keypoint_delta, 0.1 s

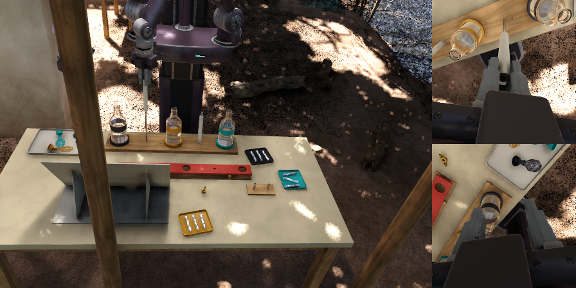R -494 740 1232, 1 100 0, -78 1 63, 55. L -225 731 1299, 0 100 0, -90 0 43, 16. Base. Camera 1071, 6 62 78, 100 -10 0

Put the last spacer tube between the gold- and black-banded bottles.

R500500500500500500500500500 L500508500515500494486500508
